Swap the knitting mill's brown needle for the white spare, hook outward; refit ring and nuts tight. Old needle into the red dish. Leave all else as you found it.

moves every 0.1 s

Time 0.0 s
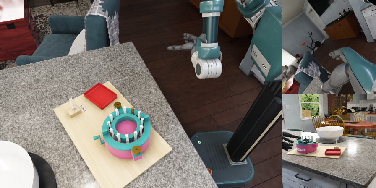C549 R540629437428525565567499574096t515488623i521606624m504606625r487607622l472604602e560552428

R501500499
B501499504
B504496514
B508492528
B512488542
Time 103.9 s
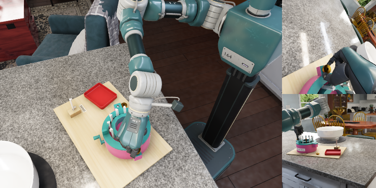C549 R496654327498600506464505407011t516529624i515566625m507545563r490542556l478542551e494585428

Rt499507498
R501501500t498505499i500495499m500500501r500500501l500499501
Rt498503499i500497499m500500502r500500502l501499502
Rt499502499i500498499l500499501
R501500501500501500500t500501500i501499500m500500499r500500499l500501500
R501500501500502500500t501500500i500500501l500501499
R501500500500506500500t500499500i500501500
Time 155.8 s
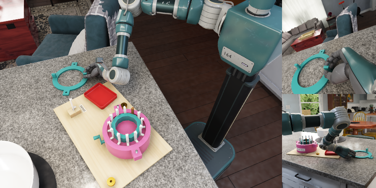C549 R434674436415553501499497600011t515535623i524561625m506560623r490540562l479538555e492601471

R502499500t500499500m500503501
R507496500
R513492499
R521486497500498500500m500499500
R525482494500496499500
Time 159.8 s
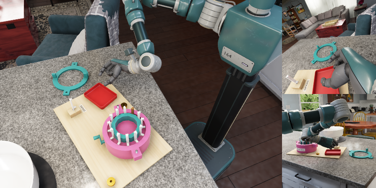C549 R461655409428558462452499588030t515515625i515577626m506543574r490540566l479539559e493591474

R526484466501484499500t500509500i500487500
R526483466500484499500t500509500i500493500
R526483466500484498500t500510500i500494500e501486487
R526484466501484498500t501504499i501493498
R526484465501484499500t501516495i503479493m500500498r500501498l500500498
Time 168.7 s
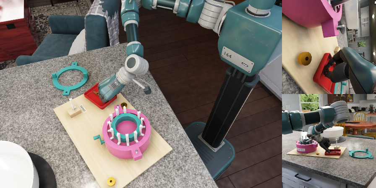C549 R461673398459583538434501424000t515537624i516557625m507545562r490543556l478542551e493593473

hold
Rt501505498i501494498
Rt500499500i501500500
Rt500499500i500501500
Rt500499500i500501500
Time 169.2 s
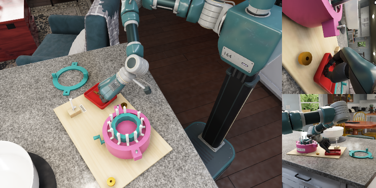C549 R462673398459583538435501424001t515536624i516558626m507545562r490543556l478542551e493593473

Rt500498500i500502500
Rt500497500i500503500
Rt500497500
Rt500497500i499502500m500499505r500498503l500499501
Rm500499504r501497504l501498505
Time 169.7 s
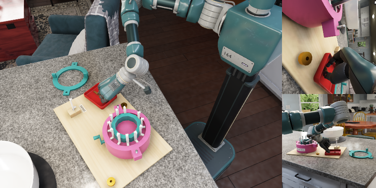C549 R462673398459583538435501424006t515532624i516562626m507544564r490542557l478541551e493593473

Rm500499507r500498506l500499504
R501495499m500500504l500499502
R501488499l500500502
R501479500499502499500m499500502r500500502
R500472500498505498500m499500502r500500502
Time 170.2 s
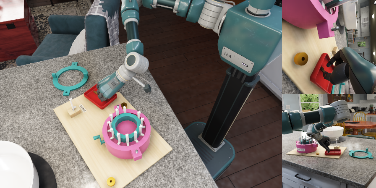C549 R461669397459583538434501425007t515531624i515562626m507544570r490540563l478540557e493592474

R497474499496508496500m500500502r500500502l501500502
R494483498493512494500m500500502r500500502
R493492498491514492500m500500502
R493494497490515492500m500500502l500500501
R493494498490515493500
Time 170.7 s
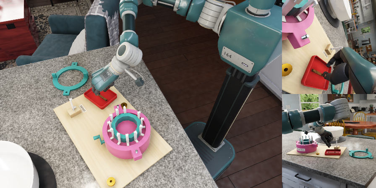C549 R459661397477591533420501440006t515531624i515562626m506543573r490540566l479540559e494589475

R493494498490516493500
R493494499489516494500
R494495499489515495500
R494495499488515495500e501501503
R494495499488515496500e501501503
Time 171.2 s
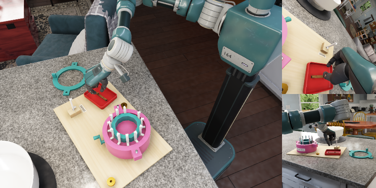C549 R455659395494598519406501465006t515531624i515562626m506543574r490540566l478540559e494590476

R494494499488515497500e502500505
R495495499488515497500e501504504
R494494499487515498500e501505504
R494494499487515499500e501504504
R495495500488515499500
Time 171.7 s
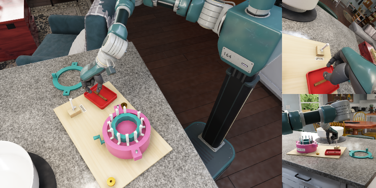C549 R452657394501600497400500491006t515531624i515562626m506543574r490540566l478540559e495591479

R496495499488515499500
R496496499487516500500
R496496499487516502500
R496496499488515502500
R496495499488515503500
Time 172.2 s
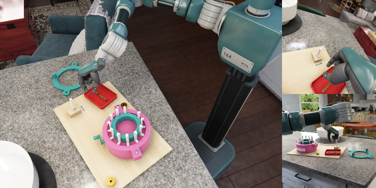C549 R448655393496597475402501519006t515531624i515562626m506543574r490540566l478540559e495593481

R496495499488515503500
R497496499488515504500
R497496499488515505500
R497496498488515505500
R497496498489516506500
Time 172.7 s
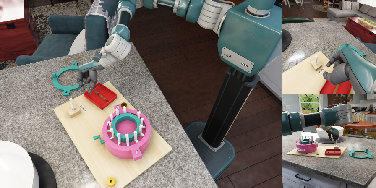C549 R445652392479588458411500545006t515531624i515562626m506543574r490540566l478540559e495596481

R497497497489516507500
R497496497489515507500
R497497498490515507500
R497496498491515508500e496501488
R497497497491515509500
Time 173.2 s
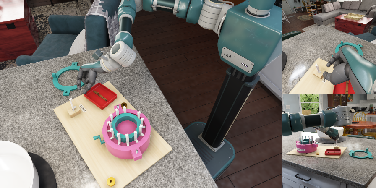C549 R442650390456576452426500568006t515531624i515562626m506543574r490540566l478540559e493598476

R497497496491515509500
R496499495493514509500
R493504494495510507500
R489508492497505503500
R491509493499502501500
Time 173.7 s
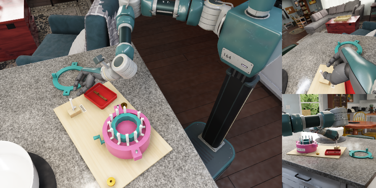C549 R437651388438564455441500581006t515531624i515562626m506543574r490540566l478540559e491600467

R496504496
hold
hold
R499502498
R495506495
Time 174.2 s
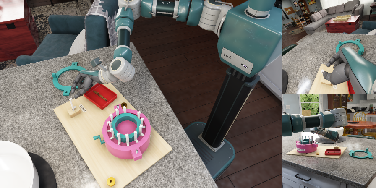C549 R436653386437563455441500581006t515531624i515562626m506543574r490540566l478540559e490601466

R493509493
R493508493500501500500
R494506495
R495505496
R497503498
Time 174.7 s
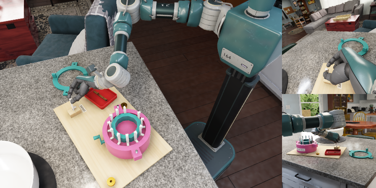C549 R431657384437564455442500582006t515531624i515562626m506543574r490540566l478540559e490603461

hold
hold
hold
R502499499t500505500i501494500
R502499499500499500500
Rt500505500
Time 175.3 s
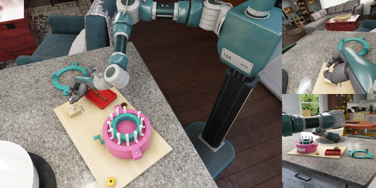C549 R431658383437564455442500581001t515535624i516558626m506543574r490540566l478540559e490603461

Rt500503499i500496499
Rt501506498i501492497m500500498r500500498l501500499
Rt501510496i502488495m500500497r500500497l501500497
Rt501511497i502489496m500500497r500500497
Rm500500497r500500497l500500498
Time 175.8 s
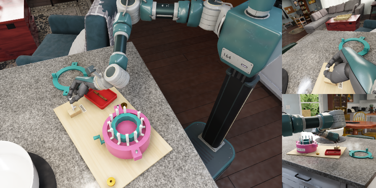C549 R431658383438564455441500581000t515536624i516556625m506543571r490540563l479540556e490603461

Rm500500497l501499499
hold
Rl501499499
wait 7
R501492500
R501485500
R502479500
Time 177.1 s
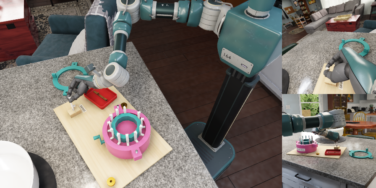C549 R431655383437564455441500581000t515536624i516556625m507544568r490540561l479539555e490602462

R503477500
R506471499500499500500
R511468498500498500500
R525470493501494500500
R539474490501491500500
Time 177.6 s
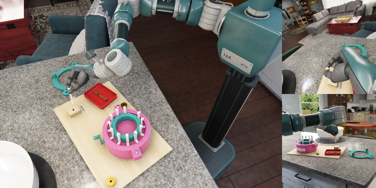C549 R436641382439564453438500579000t515536624i516556625m507544568r490540561l479539555e491597465

R547476488501489500500
R549477487501488500500e503486505
R549478486501487500500
R549478486501488499500
R548478487501488499500
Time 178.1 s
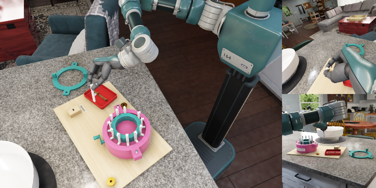C549 R460629375451565442423499564000t515536624i516556625m507544568r490540561l479539555e492590467

R549479486501488500500
R550483486501488500500
R550486486501488500500
R547492487501488500500
R542499488501490500500
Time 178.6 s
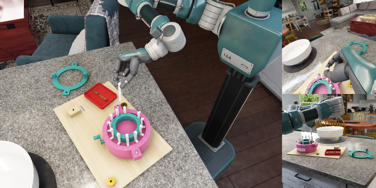C549 R485621367464566434412499547000t515536624i516556625m507544568r490540561l479539555e492585461

R530510491501493499500
R518518494501496499500e498504490
R507520497500498500500e498506496
R503516499
R502509500
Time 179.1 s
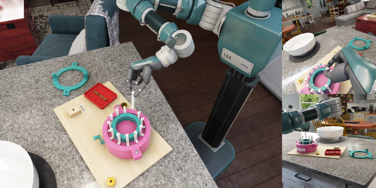C549 R494628365470567432408499540000t515536624i516556625m507544568r490540561l479539555e491587456

hold
hold
hold
R501502499500502499500
R501504499500504498500
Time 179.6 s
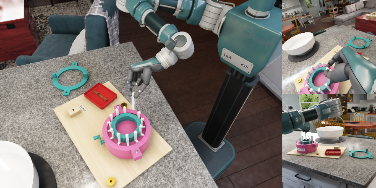C549 R494630365469567433409500542000t515536624i516556625m507544568r490540561l479539555e491587456

R500507498500505498500
R500509498500506498500
R500513498
R501516498500502499500
R501516499
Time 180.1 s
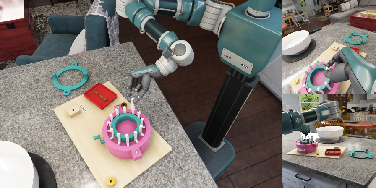C549 R493636364466568435412502548000t515536624i516556625m507544568r490540561l479539555e490590451

R501512500
R502507500
hold
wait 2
R501501499
R500503498500501500500
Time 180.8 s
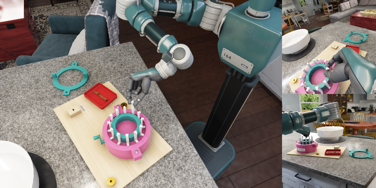C549 R493639364466568435412502548000t515536624i516556625m507544568r490540561l479539555e490592450

R501504498
R501504499
R501504500
R501503500
R502502500
